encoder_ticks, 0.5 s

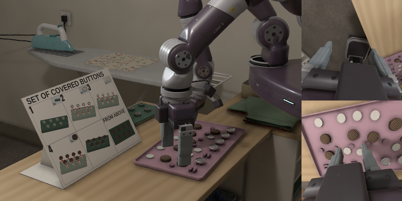R joints 19 33 40 124 10 -30 18, 297 -291 879, 19 -16 -97, -72 -69 -3, 47. L joints 0 43 4 85 0 48 0, 535 191 1039, 0 0 -100, 0 -100 0, 94. Torso joints 796. Base. Camera 910 1104 1503, -31 -89 -33, -95 33 0
2266,2424,2500,3457,2160,1705,2257,47,2051,2537,2095,3009,2048,2599,2045,94,796,0,0,2048

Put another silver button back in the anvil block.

1920,2468,2532,3426,2316,1706,2443,47,2051,2537,2095,3010,2048,2598,2045,94,796,0,0,2048
